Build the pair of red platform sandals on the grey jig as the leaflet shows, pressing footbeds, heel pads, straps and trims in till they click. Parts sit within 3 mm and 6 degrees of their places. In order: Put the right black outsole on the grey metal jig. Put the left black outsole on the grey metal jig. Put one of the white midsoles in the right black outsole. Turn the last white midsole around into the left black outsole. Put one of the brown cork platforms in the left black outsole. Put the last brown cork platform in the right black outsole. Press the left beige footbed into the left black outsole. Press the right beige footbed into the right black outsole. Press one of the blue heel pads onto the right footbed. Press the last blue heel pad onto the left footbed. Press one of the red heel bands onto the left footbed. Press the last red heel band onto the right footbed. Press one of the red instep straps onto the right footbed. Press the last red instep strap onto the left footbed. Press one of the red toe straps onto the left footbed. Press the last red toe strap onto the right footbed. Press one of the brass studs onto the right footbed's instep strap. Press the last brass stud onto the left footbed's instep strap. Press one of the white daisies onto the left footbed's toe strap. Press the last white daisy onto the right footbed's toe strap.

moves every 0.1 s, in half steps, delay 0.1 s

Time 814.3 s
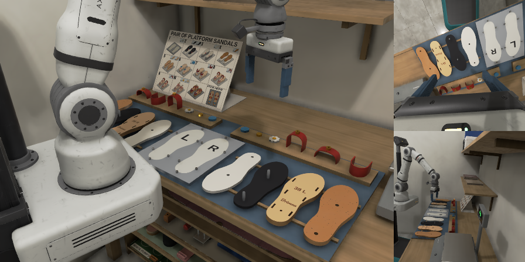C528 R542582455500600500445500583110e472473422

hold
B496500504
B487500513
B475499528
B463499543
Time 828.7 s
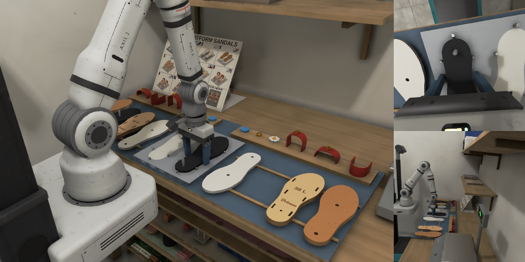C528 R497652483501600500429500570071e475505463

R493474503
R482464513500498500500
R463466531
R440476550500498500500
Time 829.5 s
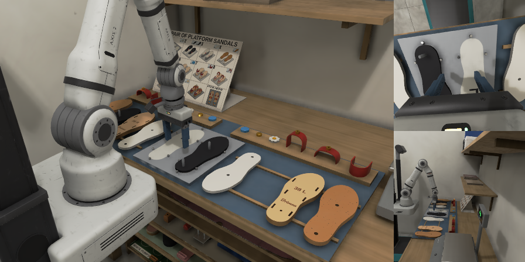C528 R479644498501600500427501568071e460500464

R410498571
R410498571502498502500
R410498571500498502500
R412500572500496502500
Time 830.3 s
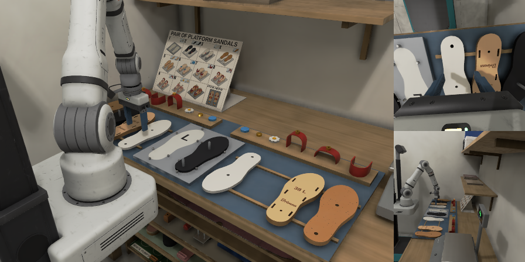C528 R442643528501600500424500565071e440505479

R412498574502496502500
R410498571
R413498570500496500500
R417498568
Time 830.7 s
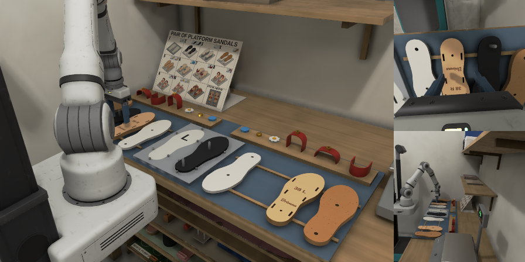C528 R424642543500600501423500563071e430510485

R426500560502498502500
R447500543502498502500
R468500525
R486498512
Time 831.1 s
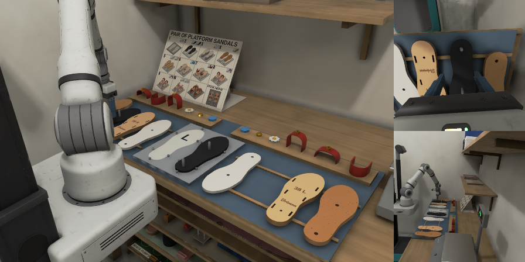C528 R410642554500600501422500562071e422516491

R495500503
hold
hold
R500504498
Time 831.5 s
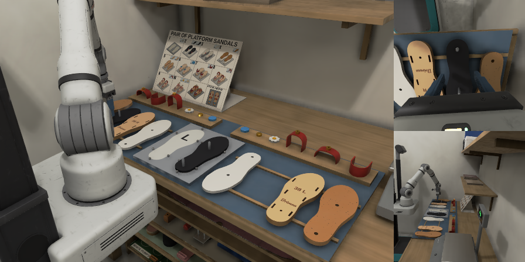C528 R409642555500600501422499562071e421516492

R498510498
R498518498
R500524500
R500528500
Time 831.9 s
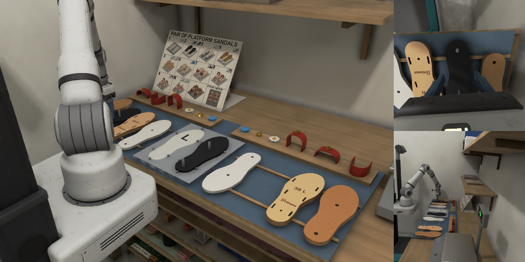C528 R409645555500600501422499562071e421517493

R500530500
R500526500
R500520500
R500514500
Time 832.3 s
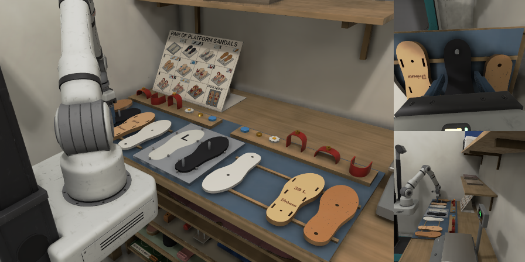C528 R409651555500600501422499562071e420521496

R500510500
hold
hold
R500498500500498500460
R500500500500498500460
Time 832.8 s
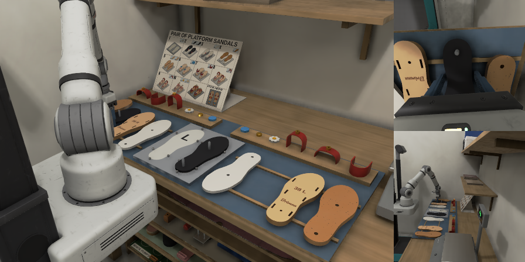C528 R409653555500600501422499562071e420522497

R500500500500500500460
R500500500500500500460
R500498500500500500460
R500498500500500500490
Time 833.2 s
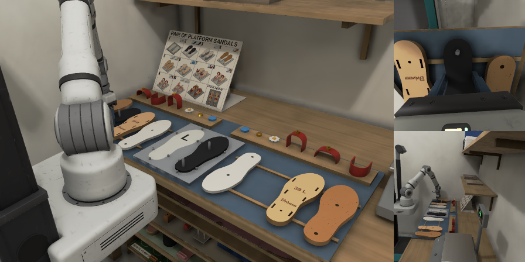C528 R409653555500600501421499561060e420522497

R500498500500500500490
R500500500500500500490
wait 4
R500492500
R500482500
R505470497
R514466490
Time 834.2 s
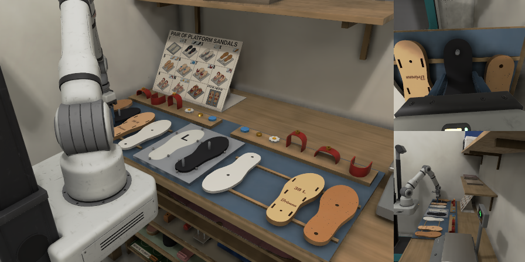C528 R409651555500600501421499562060e420521496

R532470475
R553480457
R571490444
R583498436
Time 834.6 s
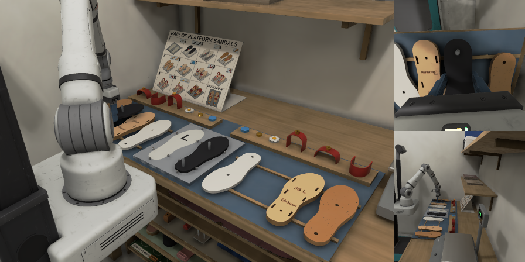C528 R415645550499600501421499562060e424515491

R587502432
R589502431
R587500430
R587500430
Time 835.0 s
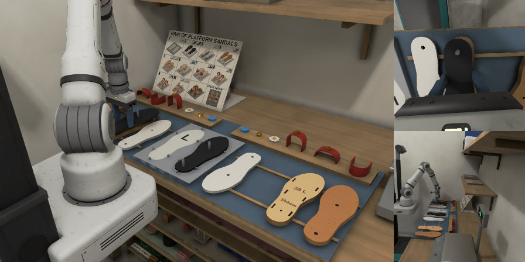C528 R433646536499600501421499561060e434509485

R587502432
R587504432
R587506432
R587506432
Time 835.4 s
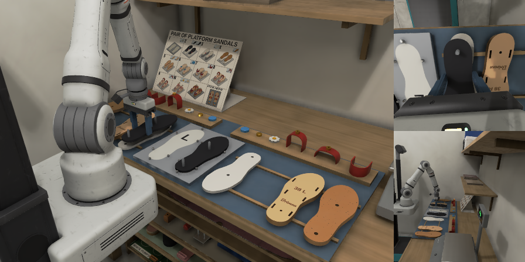C528 R451646521499600501421499561060e444505479

R585506434
R578506439
R559504454
R541504470
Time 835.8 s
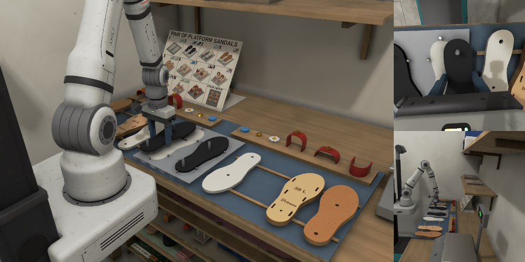C528 R468648507499600501421499562060e455504474

R520502487
hold
R500498500500500498500
hold
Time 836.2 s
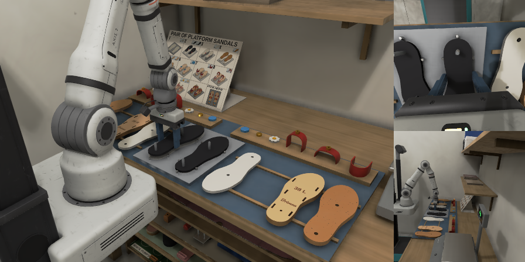C528 R474648503500600501421499562060e458504472

hold
hold
R500502500
R500506498
R500508498
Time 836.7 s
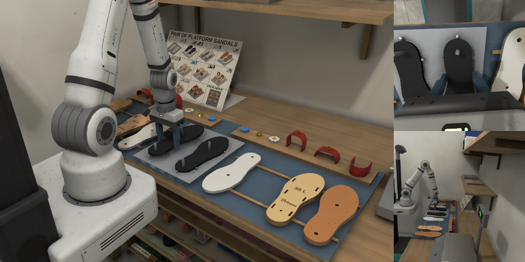C528 R474649503500600501421500561060e458504472

R500510500
R500510500
R500510500
hold
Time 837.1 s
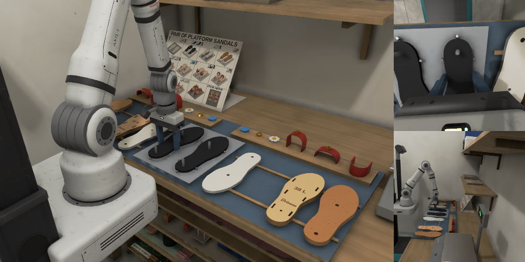C528 R474651503500600501421500561060e459505474

hold
R500502500500498500514
R500500500500500500511
R500500500500500500500
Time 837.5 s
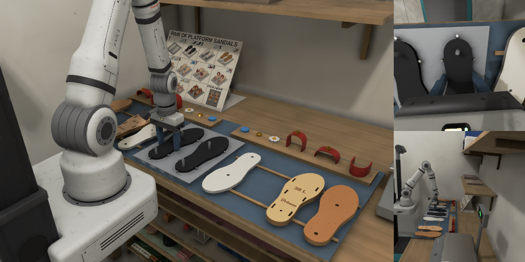C528 R474652503500600501421499561060e460505475

hold
hold
hold
hold
R500490500
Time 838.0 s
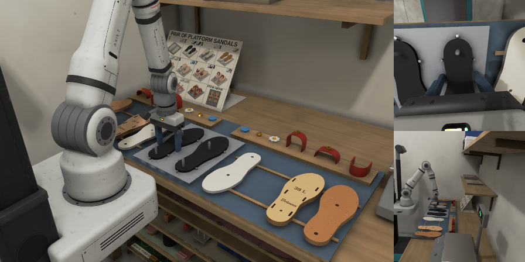C528 R474652503500600501421499561071e460505475

R498480500
R489470506
R478468515500502500500
R457472528500506500500
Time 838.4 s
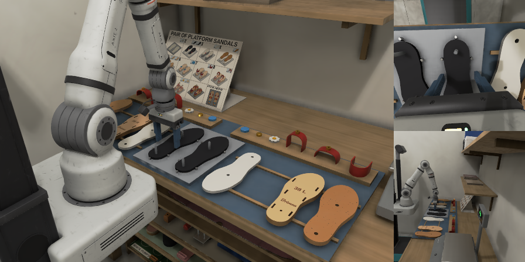C528 R472647504500600501421499561071e458503472

R439482539500508500500
R428490548500508500500
R426494549500508500500
R426494546500508502500
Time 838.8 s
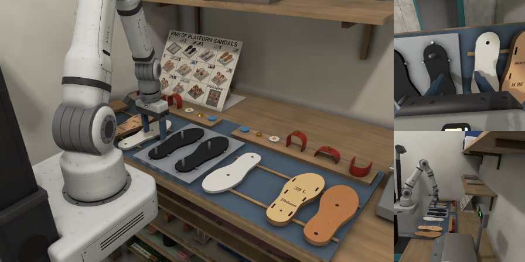C528 R460644513501600501425500566071e449502472

R431494544500508502500
R446496534500508500500
R466498523
R484498510
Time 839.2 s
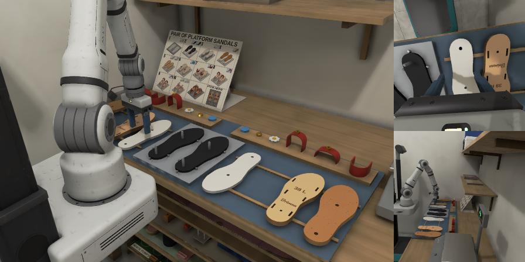C528 R447643521501600500428500570071e441503475

hold
R500500500
hold
hold
R500504500
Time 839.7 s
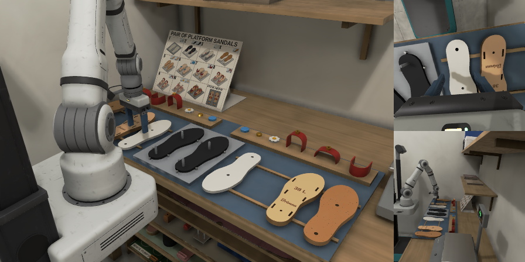C528 R446643522501600501428500570071e440503476

R500510500
R500518500
R500524500
R500528500
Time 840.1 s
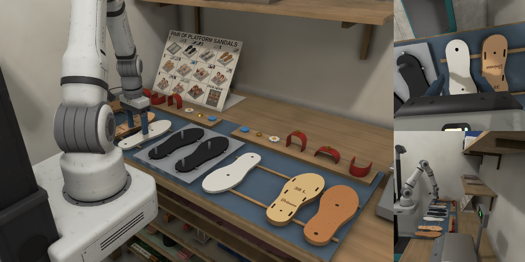C528 R446645522500600501428500570071e441504478

R500530500
R500526500
R500520500
R500512500
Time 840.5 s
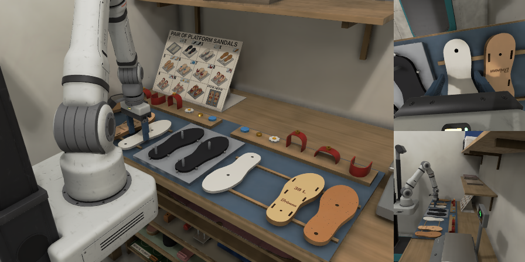C528 R446651522500600500428500570071e441508483

R500508500
hold
hold
R500500500500500500460
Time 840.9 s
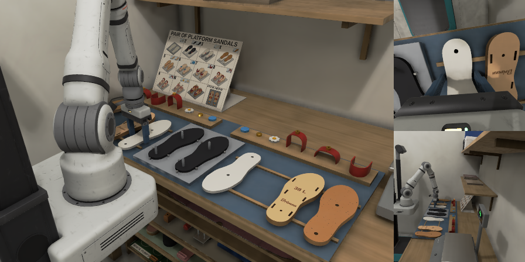C528 R446653522500600501428500570071e441509484

R500500500500500500460
R500500500500500500460
R500500500500500500460
R500500498500500500460
R500500500500500500490
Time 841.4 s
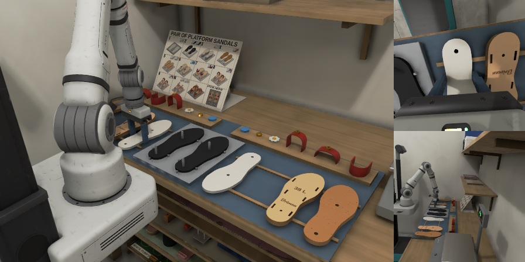C528 R446653522500600501428500570060e441509485

R500500500500500500490
R500500500500500500490
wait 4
R500492500
R500484500
R505474497
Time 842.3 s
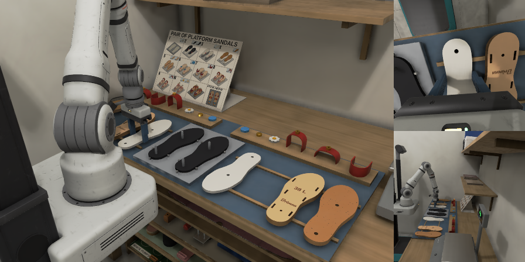C528 R446652522500600501428500570059e441509484

R512466490
R530460478
R548462465
R564468453
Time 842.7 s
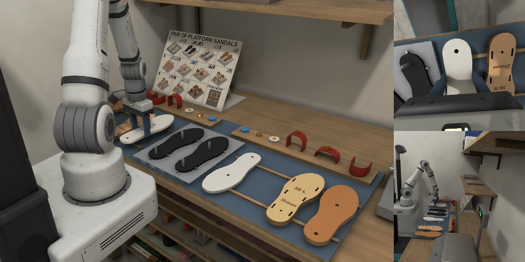C528 R450645519500600501428500570059e442504478

R575472445
R580480441
R582488440
R582494440
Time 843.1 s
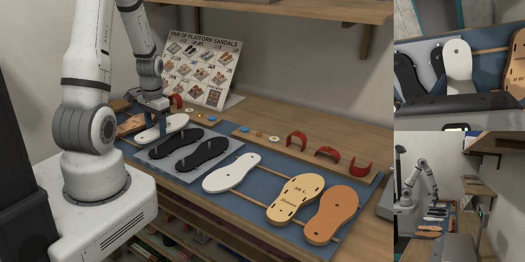C528 R465640507500600501428499570059e449499467

R582498438
R584500440
R584502440498502498500
R580504441
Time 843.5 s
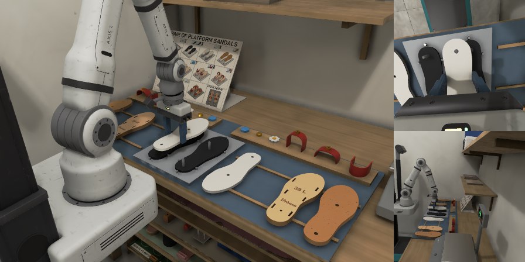C528 R482639494500600501429499570059e458498460

R573508446
R557510460
R538508475
R518504487
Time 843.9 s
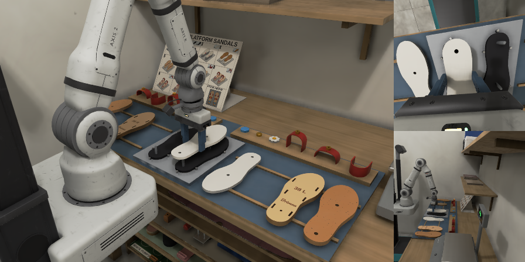C528 R496641484500600500429500571059e466498456

hold
hold
hold
R500502500
R500506500500498500500
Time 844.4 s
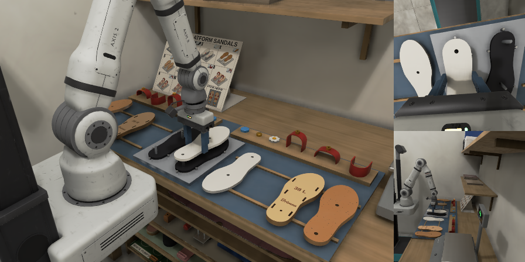C528 R497641483501600500429501570059e468499455

R500508500
R500508500500498500500
R498510500
R500510500
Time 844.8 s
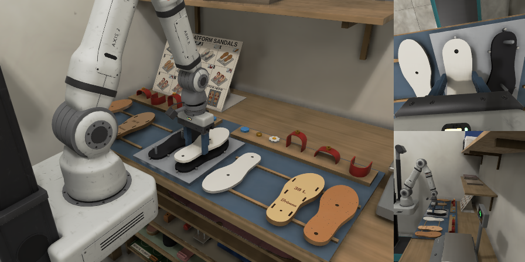C528 R497643483501600500428501570059e469499456

R500510500
R500510500
R500510500
R500508500
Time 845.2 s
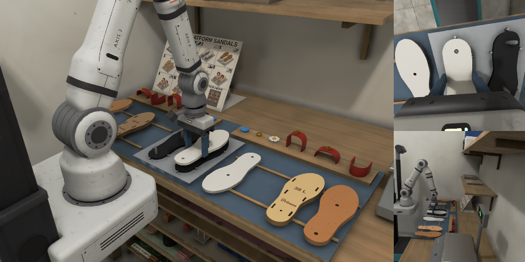C528 R497645483501600500428501569059e470501458

R500508500
R500510500
R500510500
R500510500
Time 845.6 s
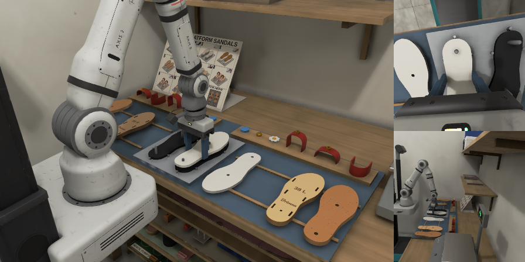C528 R497647483501600500428501569059e472502459

R500510500
R500510500
R500506500
hold
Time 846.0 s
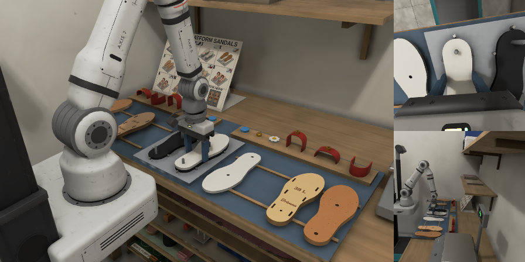C528 R497649483501600500428501569059e473503461

hold
R500502500500500500514
R500502500500500500510
hold
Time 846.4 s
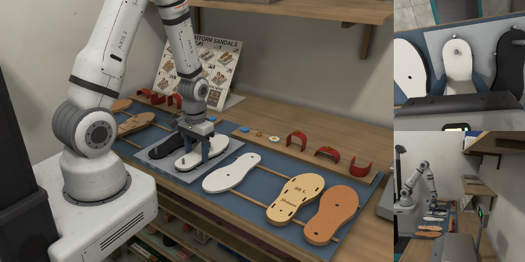C528 R497649483501600500428500569061e474503461

hold
R500496500
R500488500
R502480498500504500500
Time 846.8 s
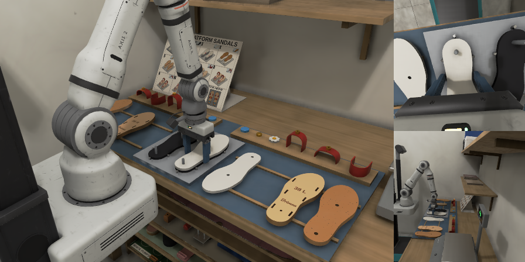C528 R497650483501600500428500569069e474504461

R507472497500518500500
R513472496500534500500
R521480493500552500500
R528490492500568500500
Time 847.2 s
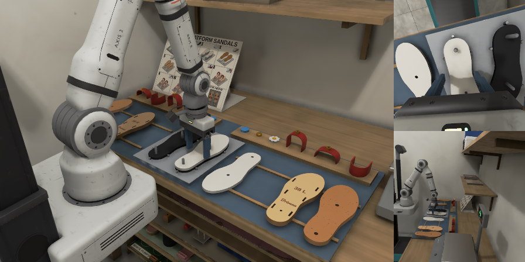C528 R498644483501600500437500578069e471501457

R530496490500576500500
R530498490500578500500
R530500490500578500500
R532500491502578500500
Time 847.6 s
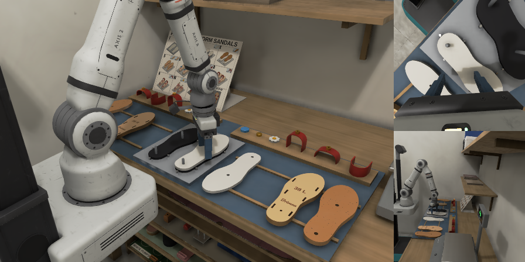C528 R504643481501600500485500599069e473501455

R532500491502578498500
R530498490500578500500
R529498492500578500500
R529498492500578500500
